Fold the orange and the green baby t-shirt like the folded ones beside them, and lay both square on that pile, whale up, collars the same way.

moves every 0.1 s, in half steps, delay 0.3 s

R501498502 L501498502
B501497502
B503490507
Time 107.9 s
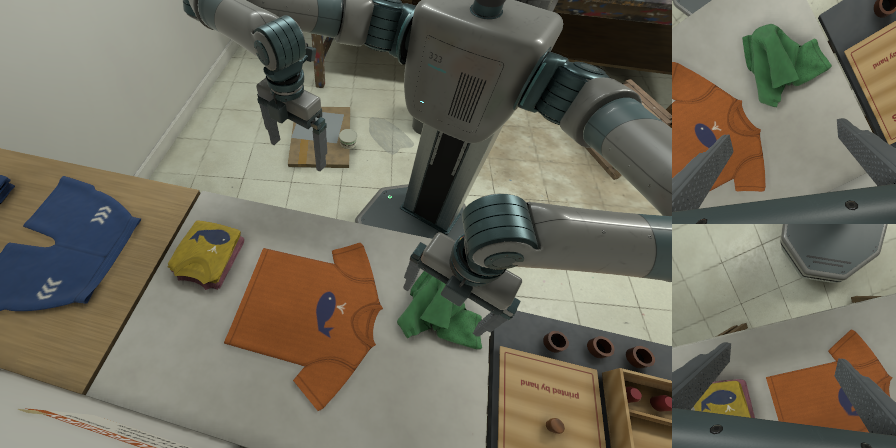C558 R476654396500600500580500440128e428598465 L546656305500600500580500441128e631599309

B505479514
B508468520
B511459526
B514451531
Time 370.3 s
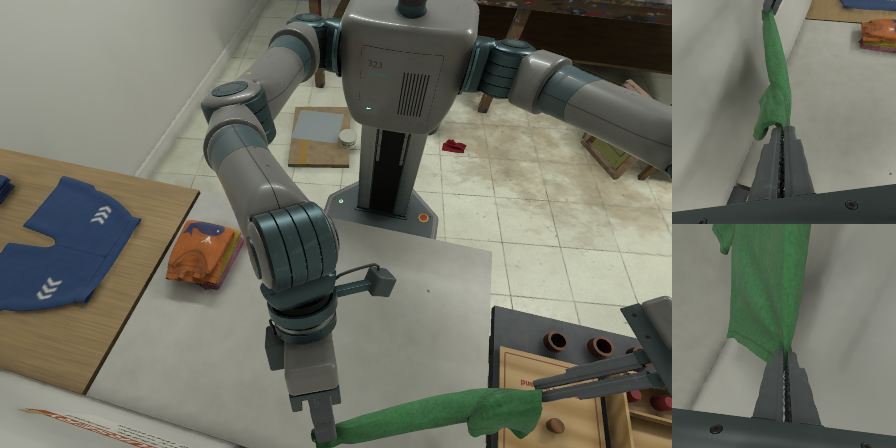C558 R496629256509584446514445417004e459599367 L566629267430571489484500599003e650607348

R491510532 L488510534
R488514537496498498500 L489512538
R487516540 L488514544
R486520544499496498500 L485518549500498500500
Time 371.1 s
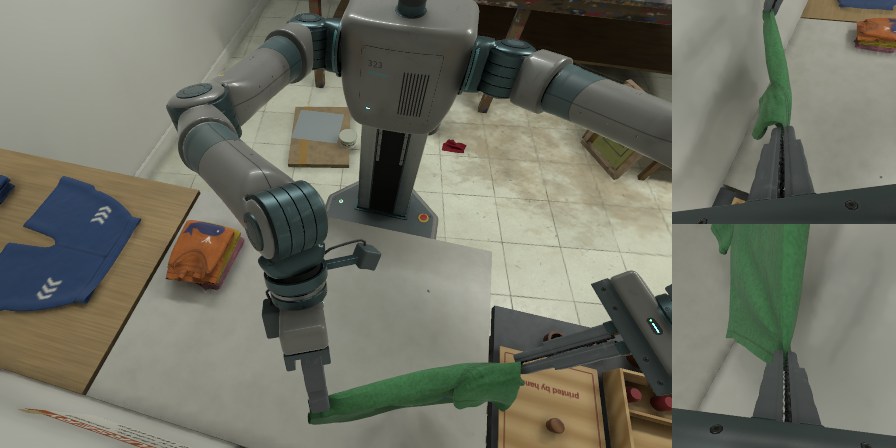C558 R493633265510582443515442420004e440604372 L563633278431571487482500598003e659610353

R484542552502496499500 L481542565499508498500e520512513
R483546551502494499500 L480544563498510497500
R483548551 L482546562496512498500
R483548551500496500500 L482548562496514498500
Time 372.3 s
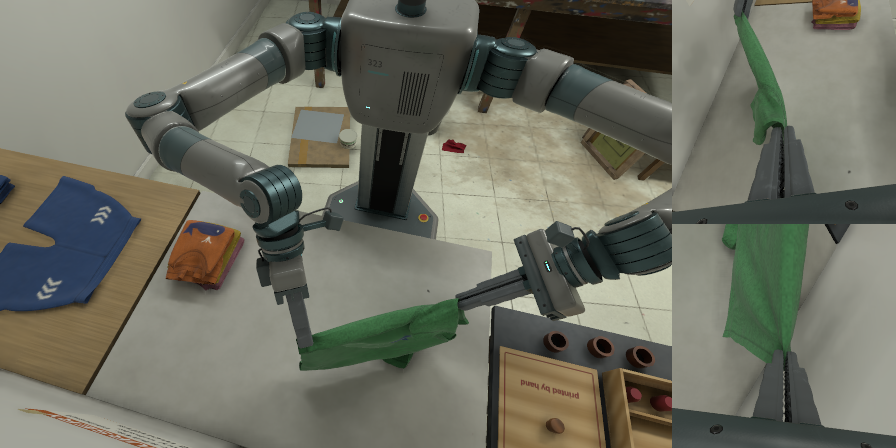C558 R485657291514582444520442421004e413619386 L554657309431573495500506600003e670619360

R483550551 L482550556496518498500
R485550549 L482548556496518498500
R483552551500498500500 L482550556496520498500
R485550549500498500500 L484550555496520498500
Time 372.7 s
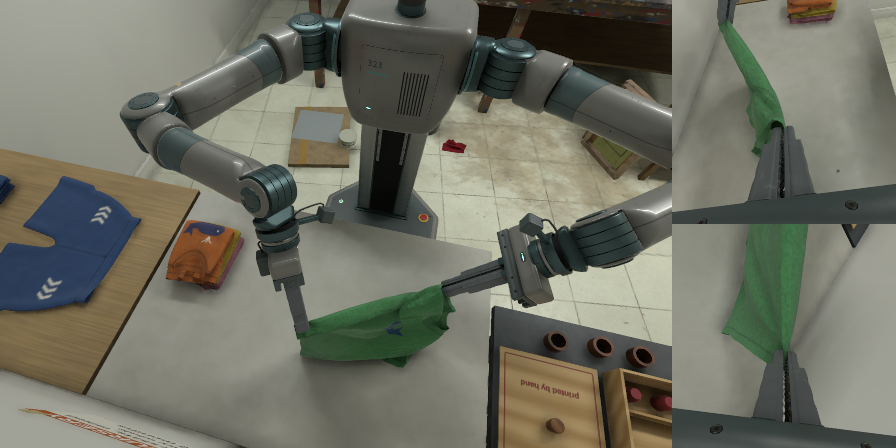C558 R482666299515582444522442421004e406623392 L550666318432573501510508599003e670622360

R485550549 L483550553496520498500
R483550551500498500500 L483550553495520496500
R483550551 L481550555495520496500
R483550551500498500500 L482550556494520499500
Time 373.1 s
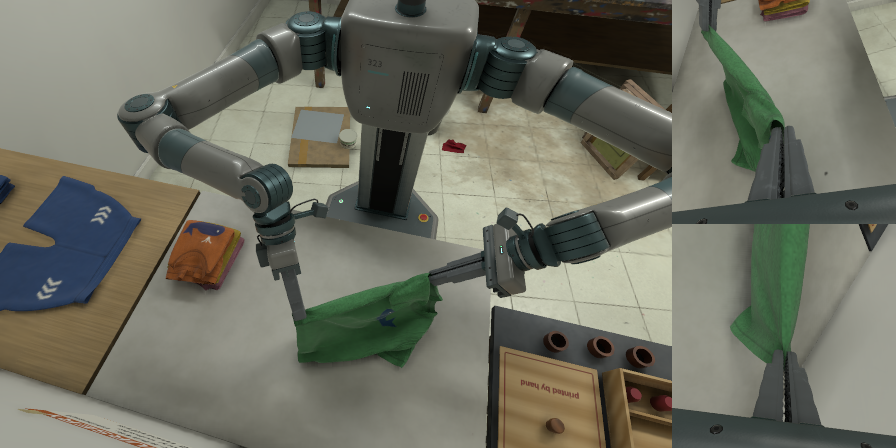C558 R479675308516582444523442422004e401629397 L548675328433574507522511597003e670625359

R485550549500498500500 L484550555494520499500
R486550551 L486550554494520499500e486518488
R485550549500498500500 L484550552496522498500e479518483
R485552549 L483550553496522498500e482518483
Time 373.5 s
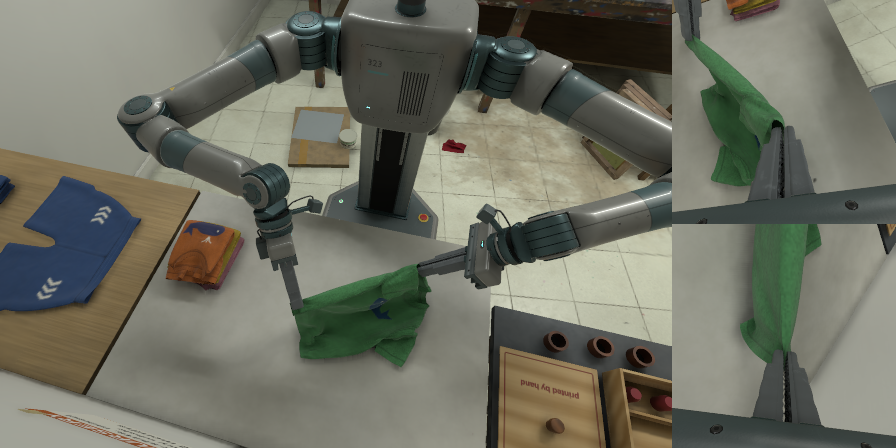C558 R477684316516582444523442422004e396635403 L544685337435575512533514593003e668629358

R485552549502498499500 L483552551496520498500e479524483
R486552548 L485552549494518499500e482526486
R485550547 L486550548494518499500e482524486
R487548545 L487548545497516500500
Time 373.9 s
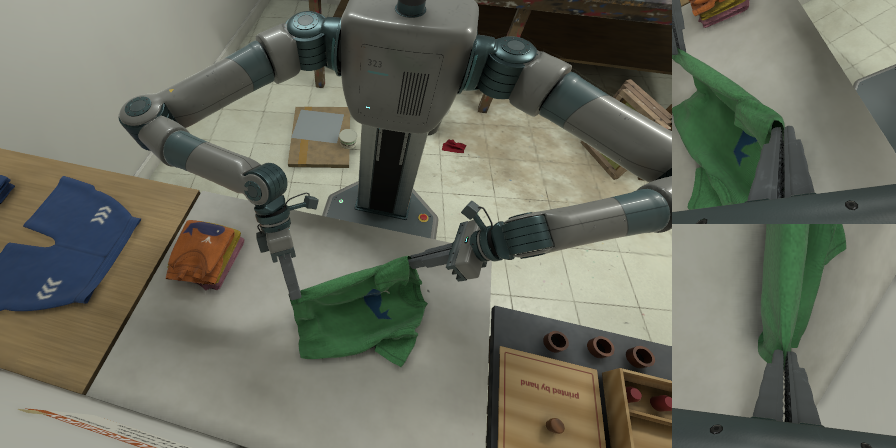C558 R474693324517582445524442422004e392639408 L542693345438576517544516588003e665631356

R487546540 L489544541497514500500
R489542536 L489542536497512500500
R491538532 L491538532497510500500
R493532528 L493534528497508500500
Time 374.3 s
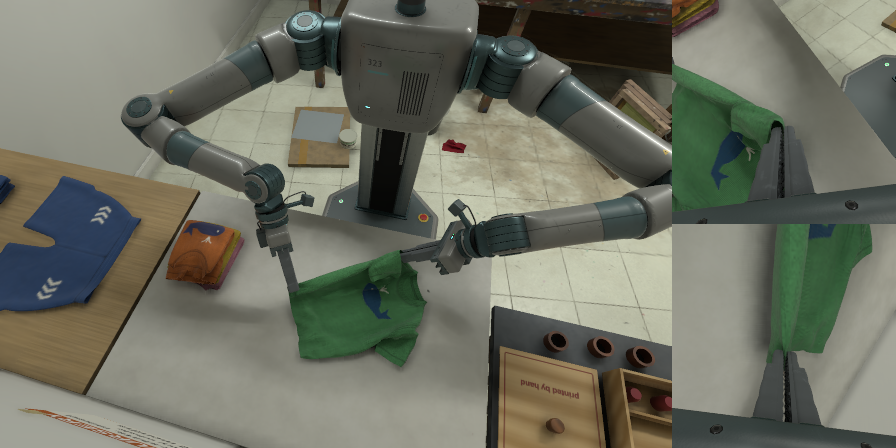C558 R472703333517582445524442422004e388645417 L539703354440577523554518582003e661637353

R494528525 L494528525497506500500
R494524522e495510514 L496522521497506500500
R496520518e497508510 L496518518
R497514512e496504508 L497514512500504500500
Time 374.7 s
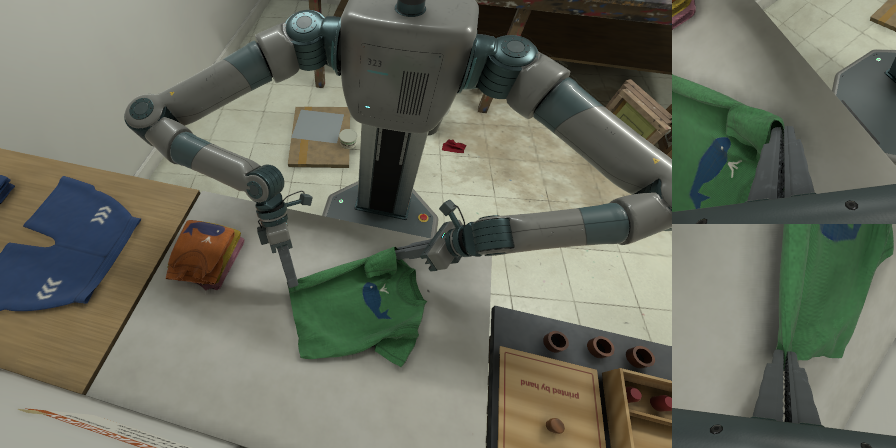C558 R470710338518582445524443422004e387648421 L538710359442578525559519578003e659640352

R497510510 L498510511
hold
L501502504
L500500503
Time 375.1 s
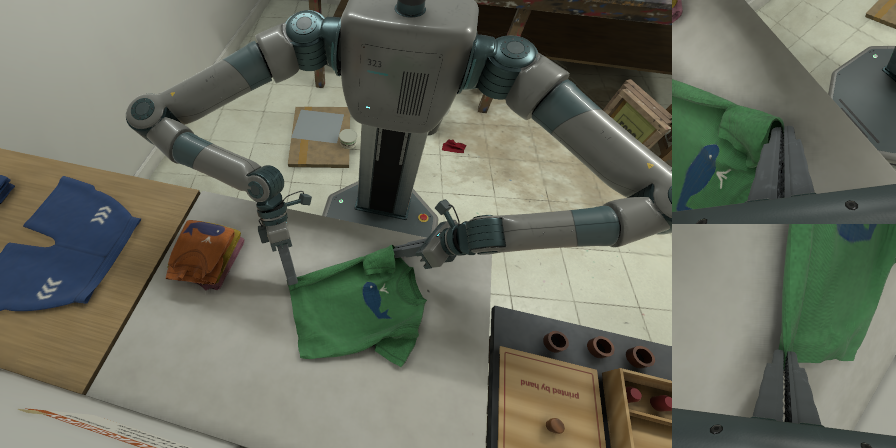C558 R469713340518582445524442422004e386649423 L537713362443578526561520577003e658642351

hold
R501498502498500501500
hold
hold
hold
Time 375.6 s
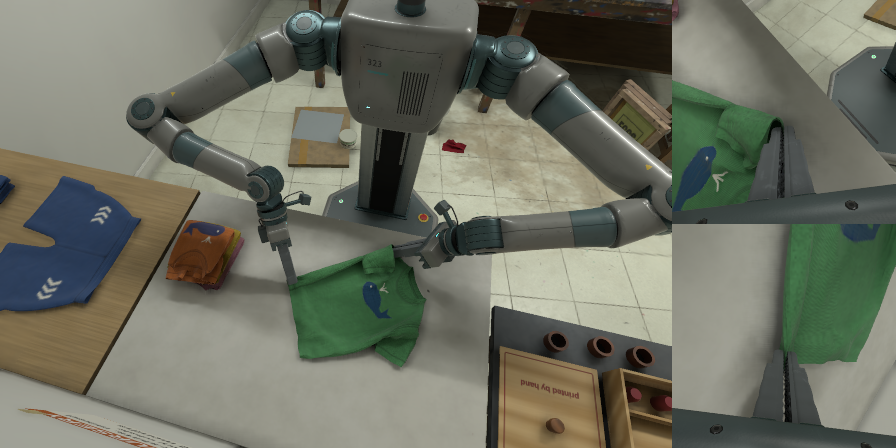C558 R469714341517582445524443422004e386650423 L537714362443578526561519577003e658643351

hold
hold
hold
R502498499
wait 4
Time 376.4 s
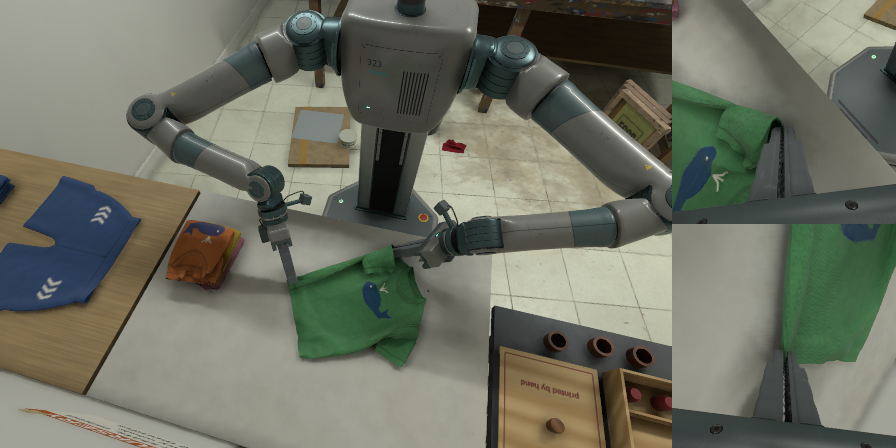C558 R469714341517582445525442422004e386650423 L537714362443578526561519577003e658643351

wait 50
R501498502500500500510 L501498502500500500504
R501498502500500500503
L501498502500500500505
R501498502500500500495
L500498503500500500497
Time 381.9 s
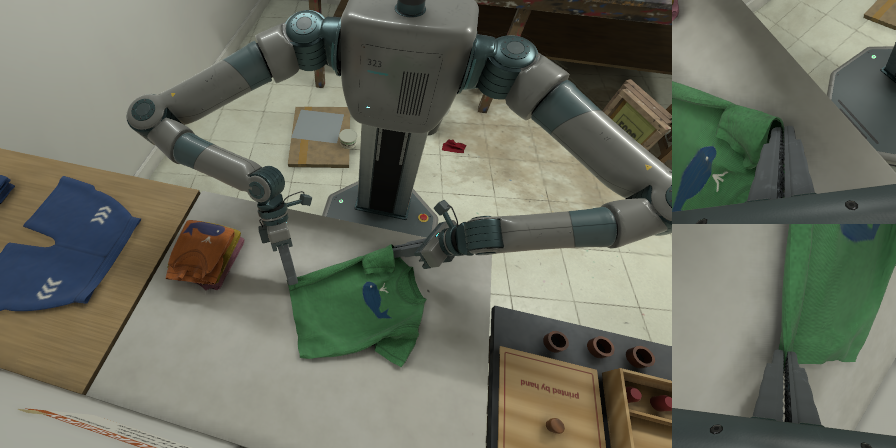C558 R469714340517582445525442422014e386650423 L537714362443578526561519577003e658643351

hold
hold
L501500502498500501506
R500498503500500500505 L501500502498500501508
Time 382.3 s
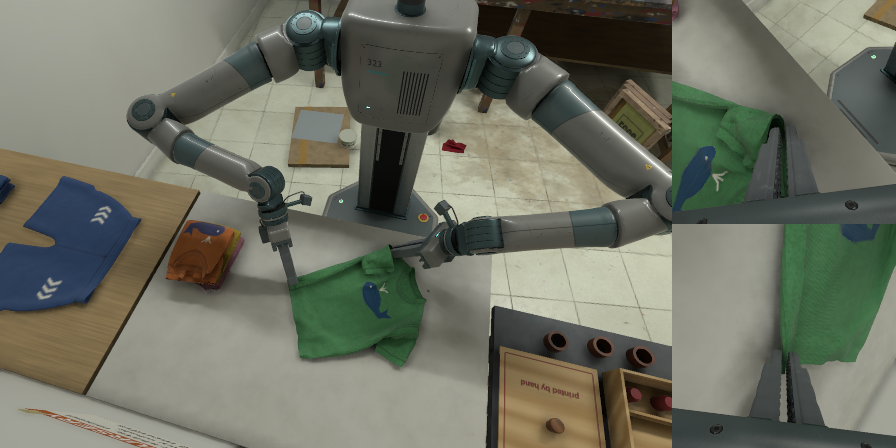C558 R469714340517582445525442422007e386650422 L537714362443578526561519577002e658643351

L501498502
R500498503500500500506 L501498502500500500505
hold
L500498500
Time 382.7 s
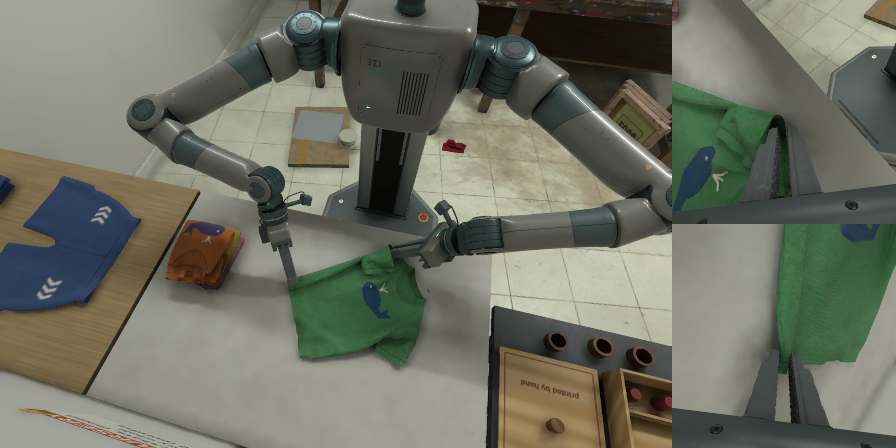C558 R469714340517582445525442422012e386650423 L537714362442578526561520576010e658643351

hold
R500496503500500500506 L501496502500500500505
hold
R499490506 L506490501
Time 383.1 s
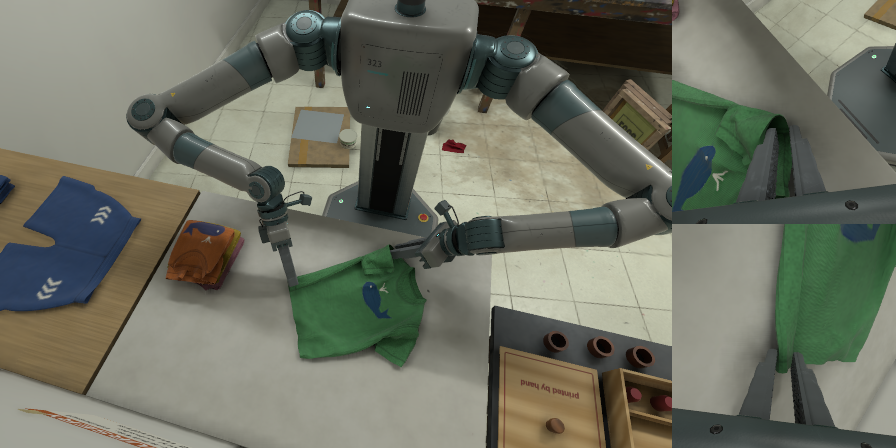C558 R469714341517582445525442422018e386650423 L537714362442578526561520576015e658643351

R497480512 L509482498
R495466519500500500504 L516470495500500500504e509478506
R494452525 L522460493
R495446526 L526454491
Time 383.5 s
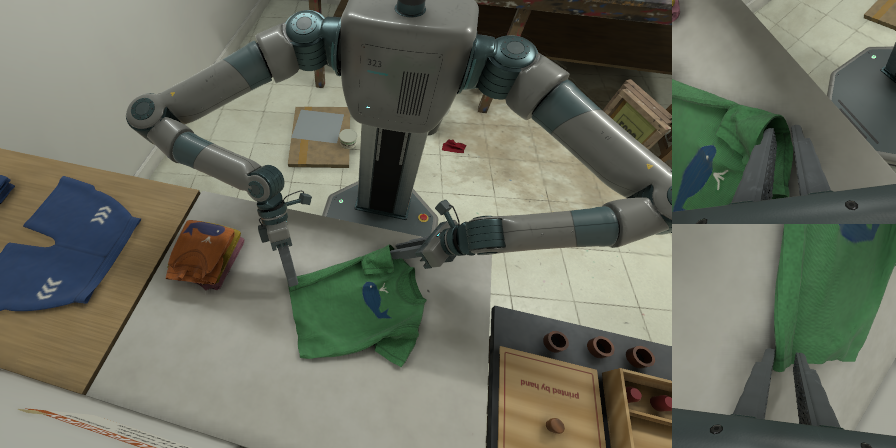C558 R469713341517582445525443422024e386649423 L538713362442578526561520577020e659642352

R495450524 L527456489499500498500
R495460514504500502503 L523462487499494496504
R499470506510500503500 L522470489500484487500
R500476497516502505500 L518476484501474482500
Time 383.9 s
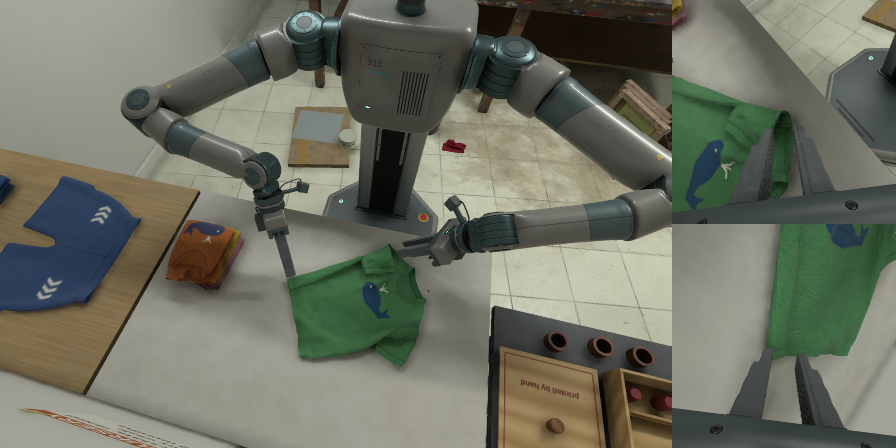C558 R468704345517582445525442422028e384645426 L542705360443578526561520577024e663637354

R504480492519502505500 L518478481502470476500
R505480486519502505500 L516480478502468476503
R507480482519502505500e524464446 L513480475502468476500
R507482477519502505504e529466443 L514480472502468476500e478462481
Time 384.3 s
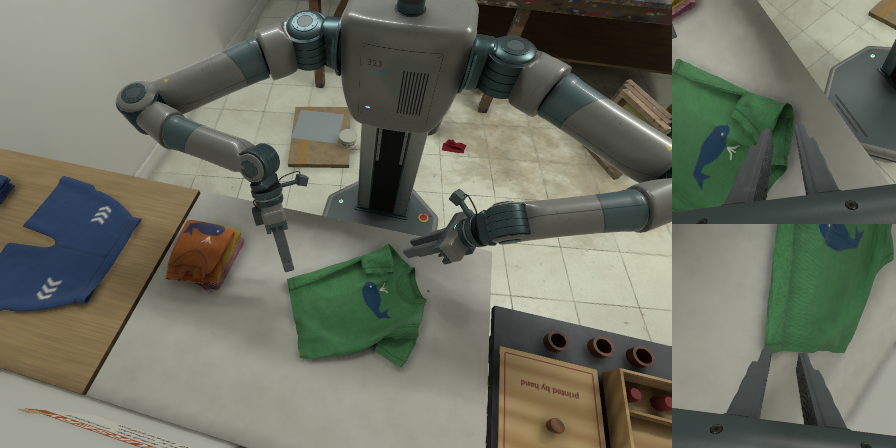C558 R468700346515585450525448418031e384641424 L545701357446582520554515583028e664634355

R508482471520502507500 L513480468500468477500e470460480
R509484466519502505504 L511482464500468477503
R510486460519502505500 L508484461500468477500
R512486456519502505500 L509484458502468476500
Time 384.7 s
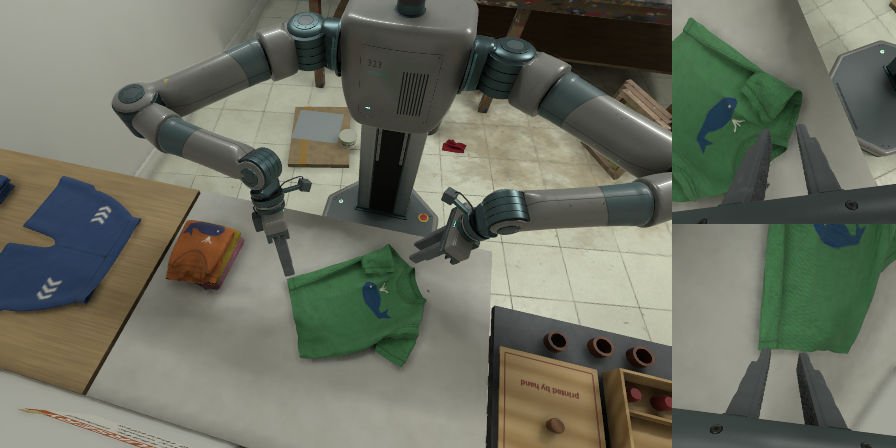C558 R469697341511592462526461412035e390634412 L548698352457590511537506593031e660626352

R514486452519502505500 L506484455502468476500
R516486445518502507500 L505486454502468476503
R515490441518502507500 L504488449500468477500
R519490435518502507503 L503488448500470477500
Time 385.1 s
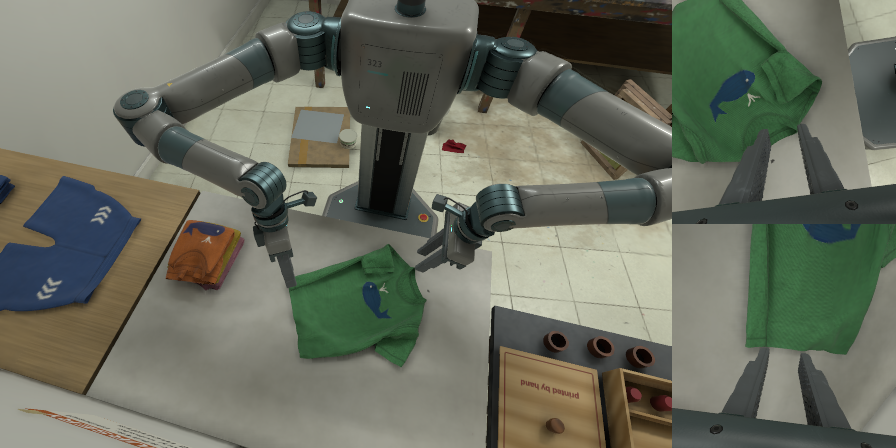C558 R471695333508596474526473407036e397630401 L549695344469595505518501598034e654620348

R519490433518502507500 L503490448500470477500
R521492431516500505500 L501492449501472479503e445470477
R518494434515500503500 L500492450500474480500e446474478
R517496437512502503500 L498494454501476482500
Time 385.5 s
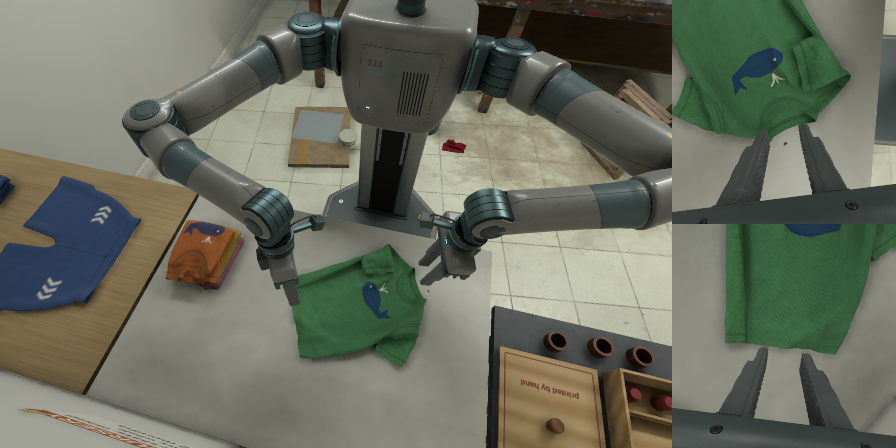C558 R474693322504599485526485405039e408628389 L550693335482598501499499600037e646615343

R515496443511502504500 L497494460501478484500
R514496449508502504503 L499496466500482487500
R512496456508500504500 L500496470499486488500
R509496466 L499498478498490491500
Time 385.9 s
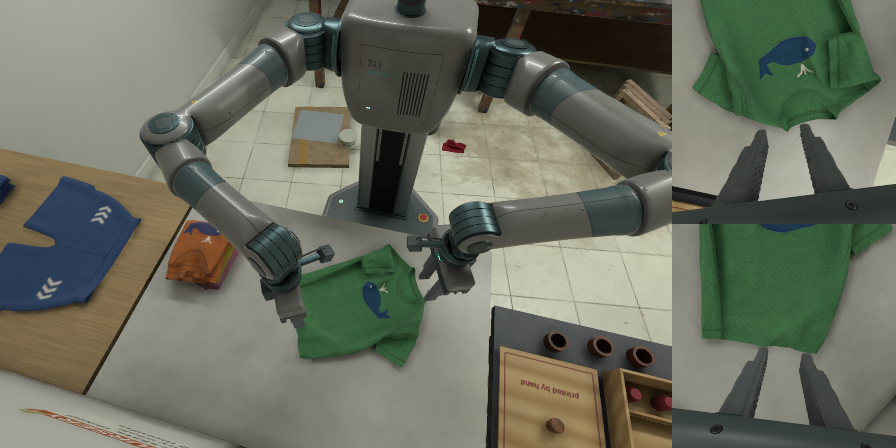C558 R477693310502600495525495403039e421627379 L549693326493600500484499599040e637611340

R507496477504500502500 L498498484500492493500
R503496485 L498498491499494496500
R502498493
L500498500
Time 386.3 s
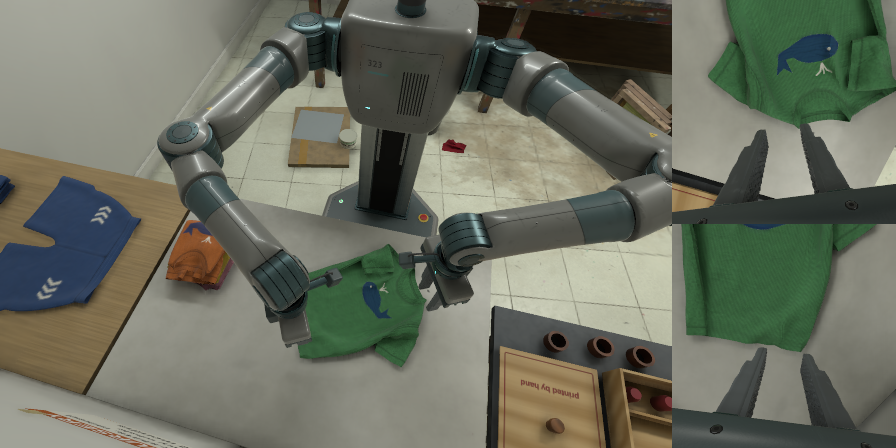C558 R479692303500600499525499403042e430626374 L549692321499600500477500597040e632610338

hold
hold
R500506503 L498506501
R498516504 L496516501
R498530507500502500500 L493532500500502500500
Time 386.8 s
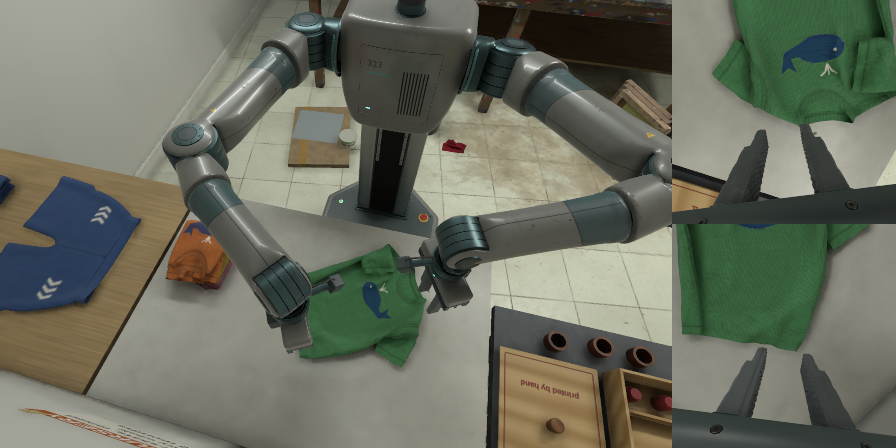C558 R479692302500600500525500403042e431626373 L549692321500600500475500597040e631610338

R498542507 L490544497
R498552507500502500500 L489552496
R496558508500502500500 L489556498500502500500
R496556508500504500500 L489554498e480528490
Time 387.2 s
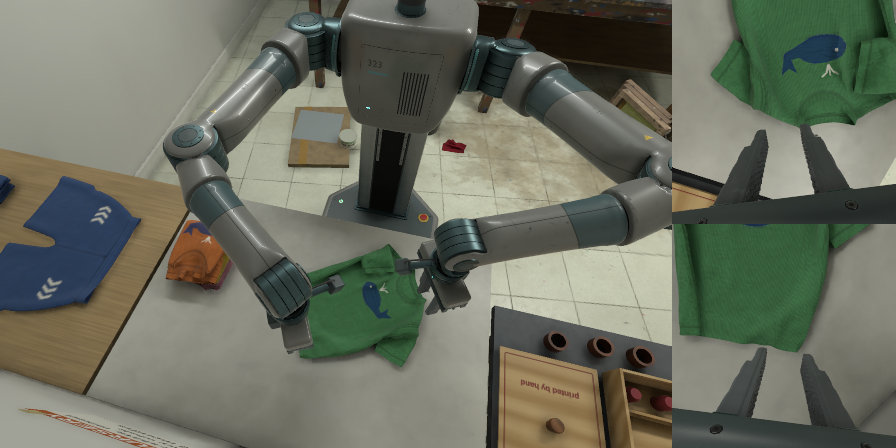C558 R479696302500600500525500403042e431628373 L549696320500600500476500597040e630613337

R498552507 L492552499500504500500
R499546506 L493546498
R500542503500502500500 L497544500
R500538503 L497538502498502501500
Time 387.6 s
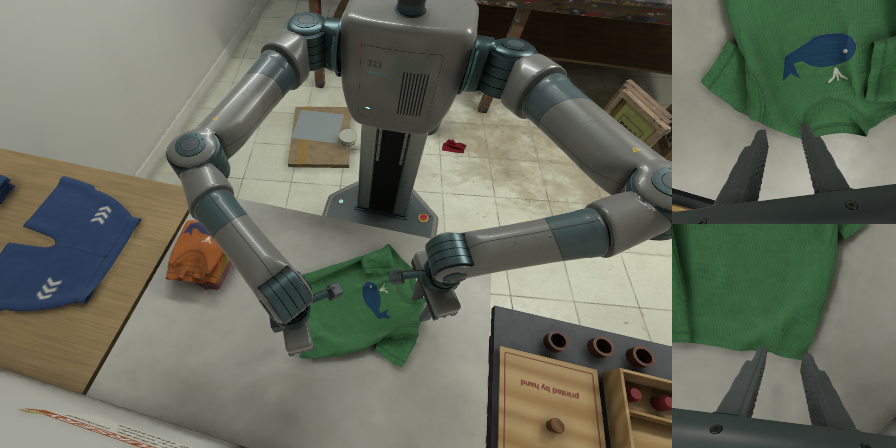C558 R478705303500600500523500403042e430633374 L547705320500600500477500597040e628617336

R500534503 L498534501
R501530504 L500528503
R501524504 L500524503
R500516503 L498516501
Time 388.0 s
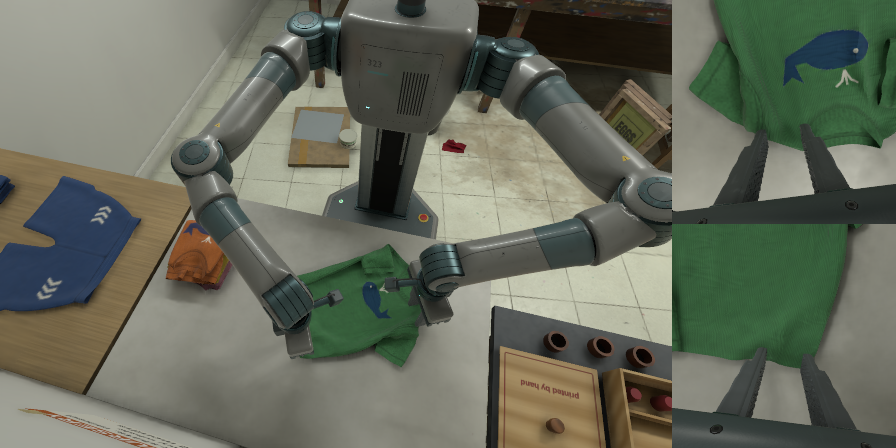C558 R478714303500600500522500402042e431638374 L546714319500600500478500598040e626622335

R498510501 L500510503
hold
hold
L501504502500500500503
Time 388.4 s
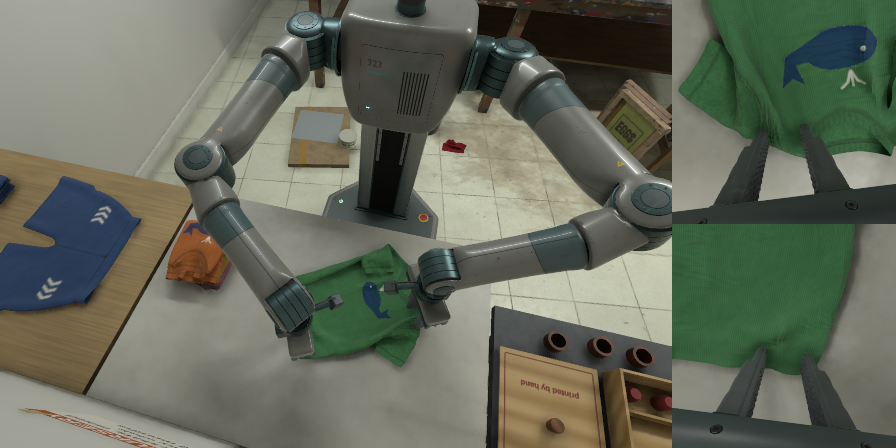C558 R478718304500600500522500402042e431640374 L546718319500600500479500598040e626624335

L501504502502500499503
L501504502500500500503
hold
hold
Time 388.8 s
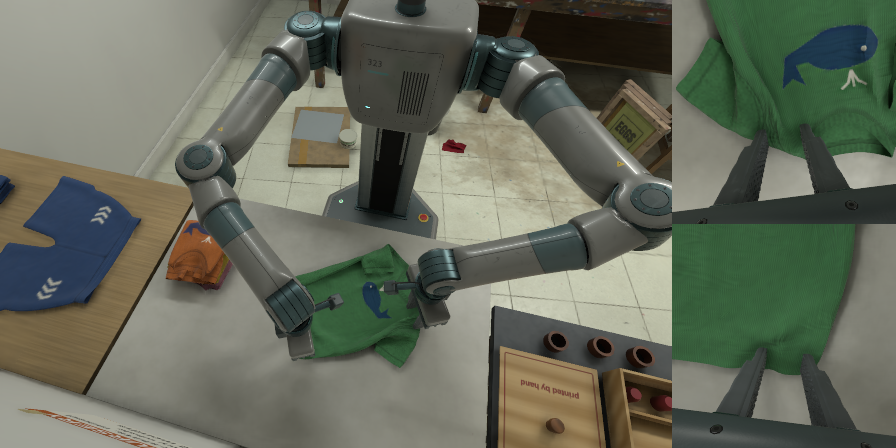C558 R478718304500600500522500402042e431640374 L546718319500600500479500598040e626625335

hold
hold
L500504503500500497497
hold
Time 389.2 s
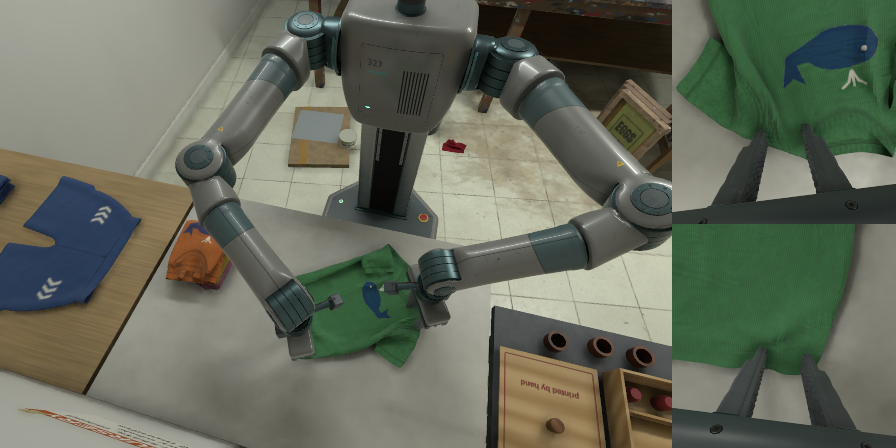C558 R478718304500600500522500402042e431640374 L546718319499600500479500598042e626625335

hold
L501502502500500500500
hold
hold
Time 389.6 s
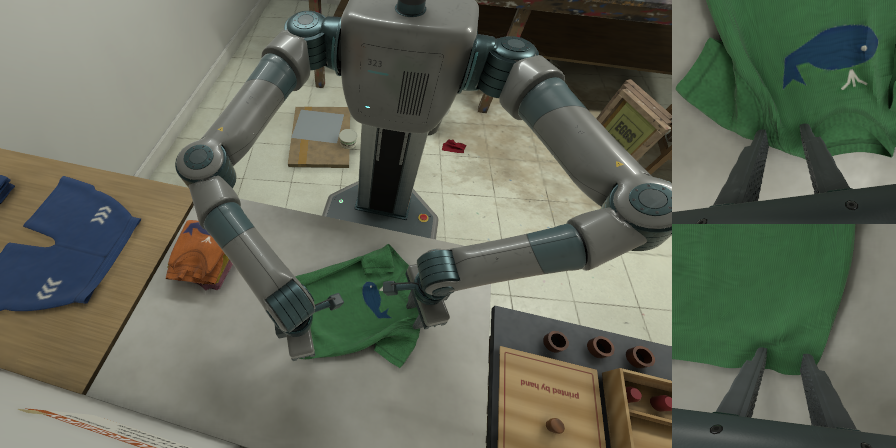C558 R478718304500600500522500402042e431640374 L546718319500600500479500598040e625625335

L500504503500500500503
R498504501498500501496 L500504503500500500497
hold
R498504501500500500496
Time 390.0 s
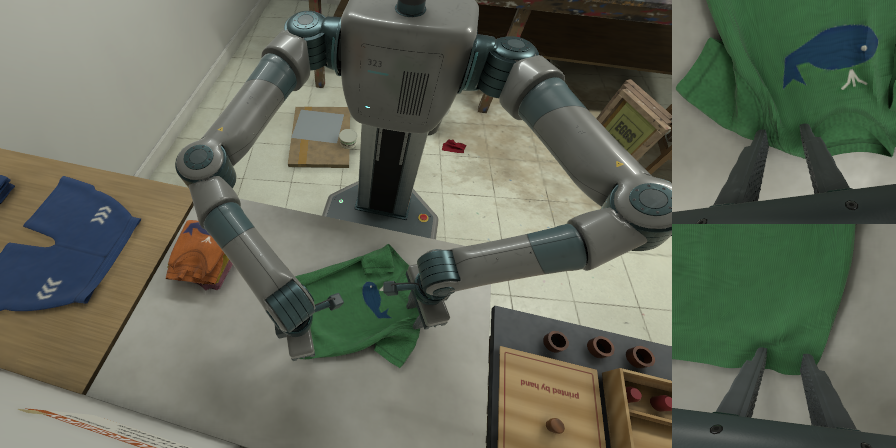C558 R478718304500600500522500402042e431640374 L546718319500600500479500598040e625625335

hold
hold
hold
R500504503498500501497
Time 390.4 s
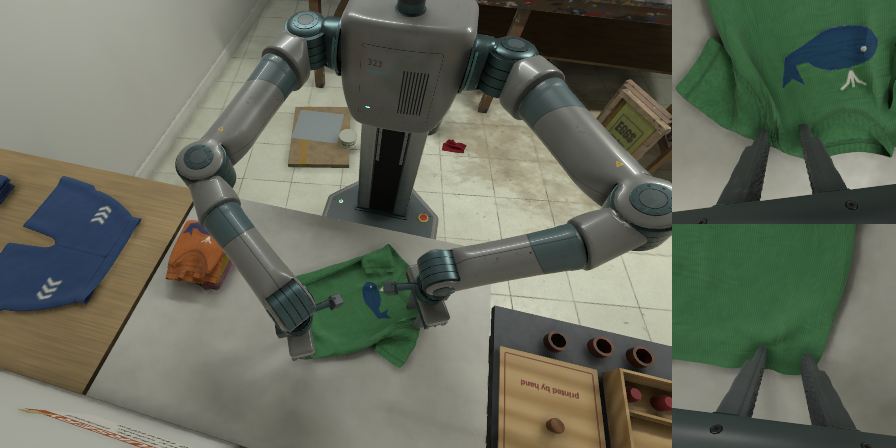C558 R478718304500600500522500402042e431640374 L546718319500600500479500598037e625625335

hold
hold
hold
R498504501500500500497 L501502502500500500497
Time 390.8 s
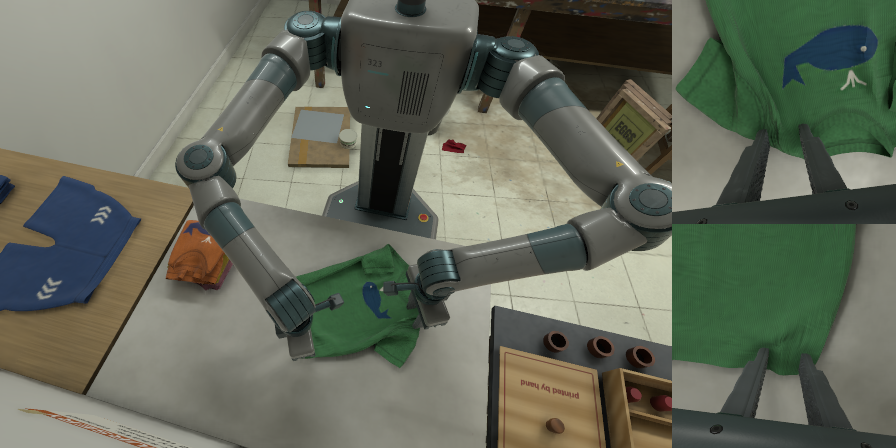C558 R478718304500600500522500402036e431640374 L546718319500600500479500598037e625625335

hold
hold
hold
R498504501500502500497 L500504503499500498495
